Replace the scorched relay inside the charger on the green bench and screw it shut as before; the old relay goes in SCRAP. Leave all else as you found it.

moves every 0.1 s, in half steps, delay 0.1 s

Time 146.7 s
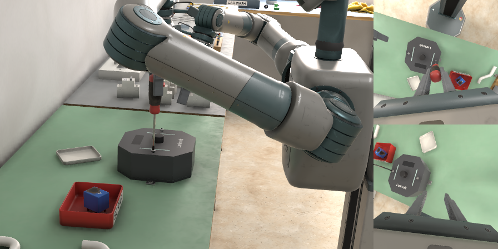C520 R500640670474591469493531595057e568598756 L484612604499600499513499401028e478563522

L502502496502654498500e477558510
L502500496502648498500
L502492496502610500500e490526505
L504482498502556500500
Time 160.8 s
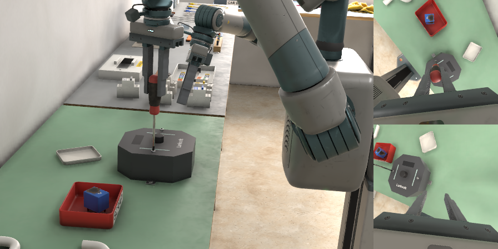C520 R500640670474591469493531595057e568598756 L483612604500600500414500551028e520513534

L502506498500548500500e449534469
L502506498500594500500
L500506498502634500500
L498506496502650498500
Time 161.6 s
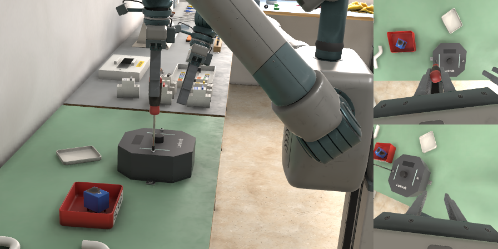C520 R500640670474591469493531595057e568598756 L483612604500600499516501599028e501529522

L500506500502656500500e440568484
L502506500502656498500
L502506498502654498500
L502506500502654500500
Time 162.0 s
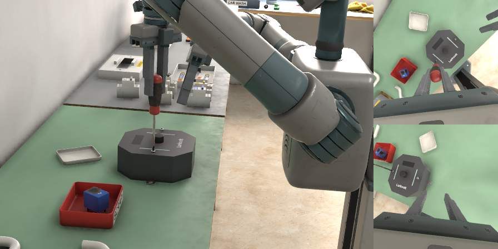C520 R500640670474591469493531595057e568598756 L483612605500600499589501545028e492539520

L502506498502656500500e451570493
L502506498502654500500e459562496
L502506498502652500500e468552497
L502506498502648500500
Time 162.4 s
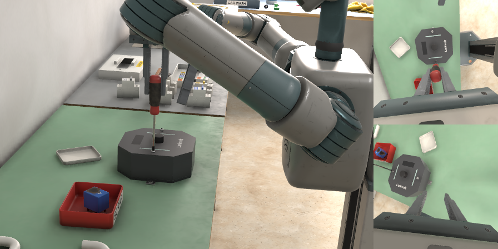C520 R500640670474591469493531595057e568598756 L484612605500600499597500475028e486548520

L502506498502648500500
L502506498502650500500e464562504
L502504498502652500500
L502504498502654500500
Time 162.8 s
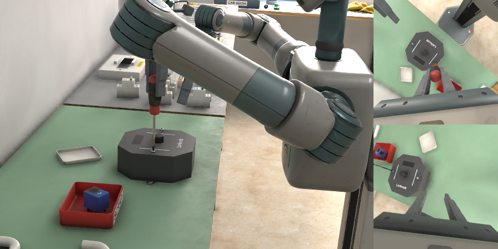C520 R500640670474591469493531595057e568598756 L484612604500600499549500413028e481556521

L502504498502654500500e471562507
L502502496502652500500
L502494496502618500500
L502484498502570500500e485534508
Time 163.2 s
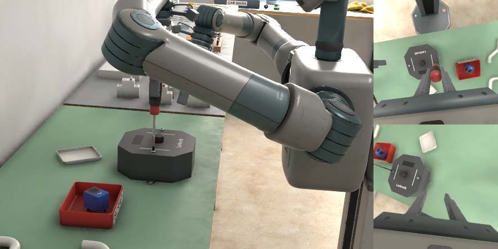C520 R500640670474591469493531595057e568598756 L484612604500600499466499406028e477564522

L502480498502496500500
L502480500502428500500
L502488498500380500500
L502494500500358500500e523450490
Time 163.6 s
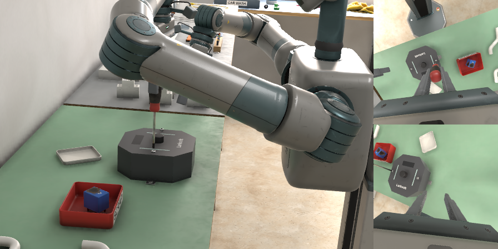C520 R500640670474591469493531595057e568598756 L484610604500600500491500400028e478563522

L500498500502350500500
L500498500502348500500
L500498498502348500500e531444491
L500498498500348500500
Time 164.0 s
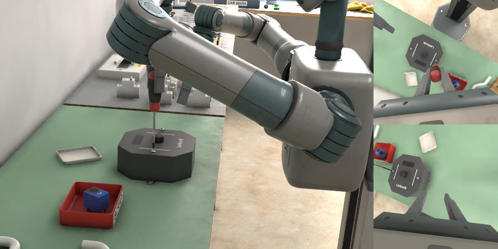C520 R500640670474591469493531595057e568598756 L484610605500600500574500433028e482554520

L500500496500348500500
L500500498500348500500e536442498
L500500496500348500500
L500498496500346500500
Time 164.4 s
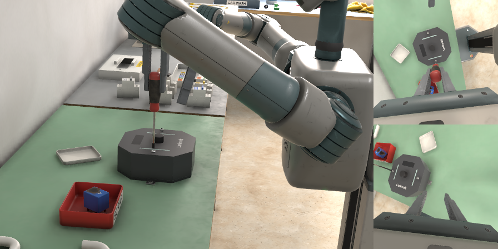C520 R500640670474591469493531595057e568598756 L483610605500600500600500500028e488545520

L500498496500346500500e545440506
L500498496500348500500
L500498496500348502500
L502498496500348502500e554438515
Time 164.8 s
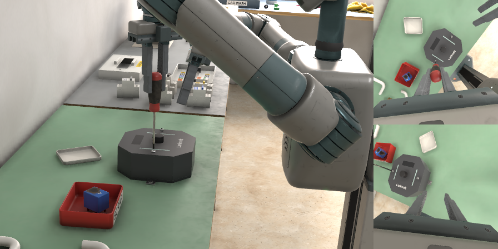C520 R500640670474591469493531595057e568598756 L483611604501600500567500574028e495535520

L501498494500348500500
L503500494500348500500
L504500496500348500500e563438532
L504500496500348500500
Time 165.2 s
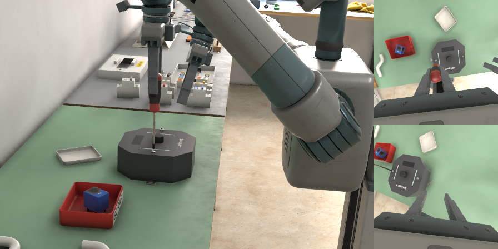C520 R500640670474591469493531595057e568598756 L483611604500600500480500598028e504525523

L504498496500346500500
L504498496500348500500
L504504496500372500500e548464538
L502514498500402500500e523484528
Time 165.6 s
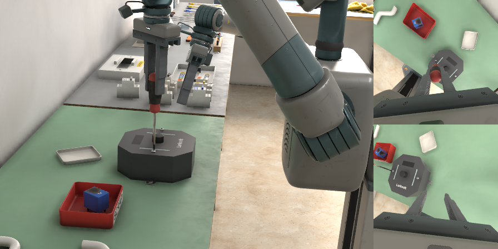C520 R500640670474591469493531595057e568598756 L484611604500600501420500561028e515516529

L502516498498442500500e504498516
L502512498500470500500
hold
hold
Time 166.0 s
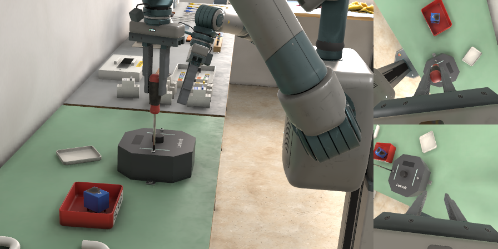C520 R500640670474591469493531595057e568598756 L484612604500600500407500538028e517515531

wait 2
L502500496
L502492496
L502490496
hold
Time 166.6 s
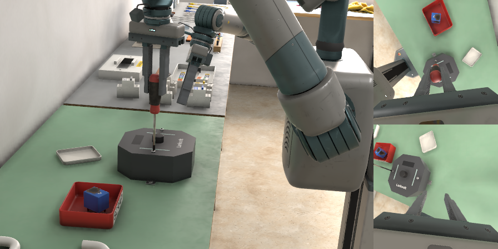C520 R500640670474591469493531595057e568598756 L483612604500600500407500538028e517515530

L504498498
L502506498
L502512498
L500514498
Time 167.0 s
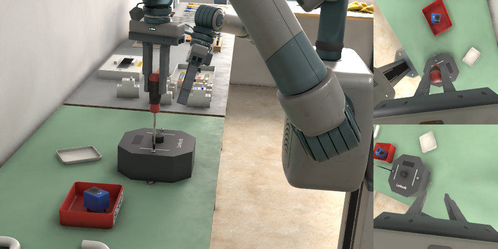C520 R500640670474591469493531595057e568598756 L484612604500600500407500538028e517515530

hold
L504508498500500500500
hold
hold
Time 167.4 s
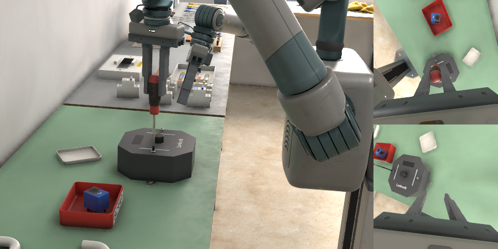C520 R500640670474591469493531595057e568598756 L484612604500600500407500538028e517515531

L502508498
hold
L502508498500522500500
L502506498500564500500
L500506498500602500500
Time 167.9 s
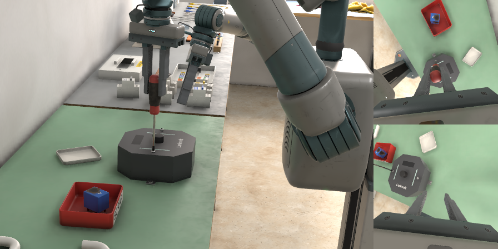C520 R500640670474591469493531595057e568598756 L484612604499600500415500553028e515516530

L500506498502628498500
L500506498502636498500
L500506498502640498500
L500506498502640500500e435562472
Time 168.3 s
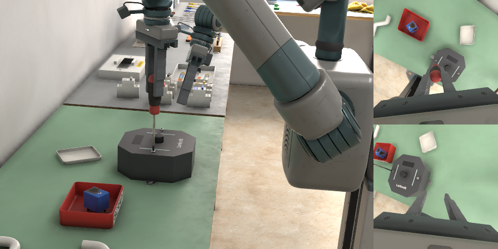C520 R500640670474591469493531595057e568598756 L483612604500600500463500593028e505525524

L500506498502640500500
L500506500502640500500
L500506500502640500500
L502506500500640500500e447564489
